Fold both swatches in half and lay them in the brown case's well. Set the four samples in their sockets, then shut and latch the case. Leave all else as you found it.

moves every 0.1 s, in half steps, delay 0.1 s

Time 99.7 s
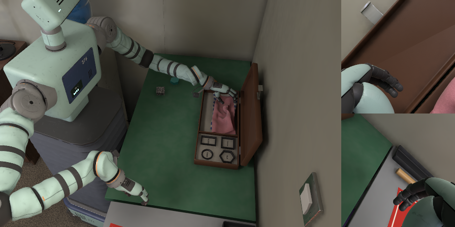C548 R467726354500600500592500461045t513511604i518568605m503568605e390661316 L563731478541590488413543525044t513489604i518432605m504432606e466711535

L496486594508496535500
L499492600510496533500
L500494593510496531500
L499494573507498525500
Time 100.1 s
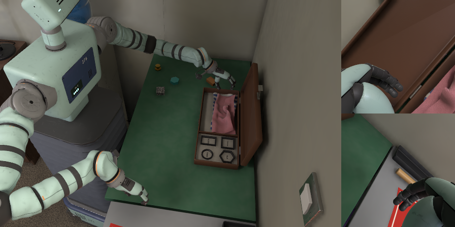C548 R467726354500600500592500461045t513511604i518568605m503568605e390661316 L562730499518598496405518524044t513489604i518432605m504432606e470698547

L499494549503498516500
L498496525501498508500
hold
hold
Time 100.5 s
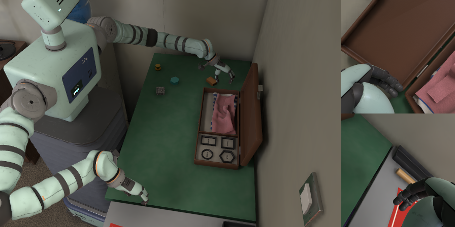C548 R467726354500600500592500461045t513511604i518568605m503568605e390661316 L562730506510599497403510523044t513489604i518432605m504432606e471695550

hold
L496498478504496499500t500495500i500505500m500505499
L494498454506492499500t500492500m500503499
L492498430510490498500t500498500i500501500m500502500
L491500412514486498500t500497500i500502500m500501500
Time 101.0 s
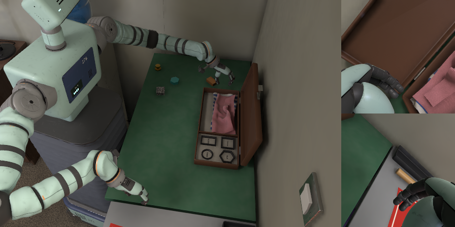C548 R467726354500600500592500461045t513511604i518568605m503568605e391661316 L561730500510599501402510520036t513485604i518436605m504435605e474697544

L491500404514484498500t501487498i500509499m500505499
L491502402514484498500t500498500i500501500m500501500
L491504402513482496500t501489498i500507499m500504499
L493506404513482496500t500506501i500497501m500499501
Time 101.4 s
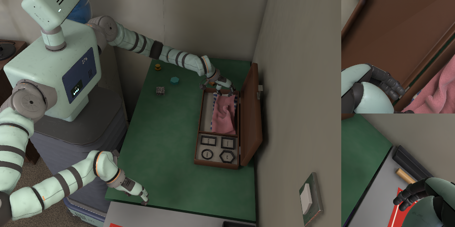C548 R467726354500600500592500461045t513511604i518568605m503568605e391661316 L560731479511598513401510509027t513478604i518440605m504438605e480704525

L495508403514484498500
L497512403514484498500
L500514407514484498500i500498500
L501514413514486498500
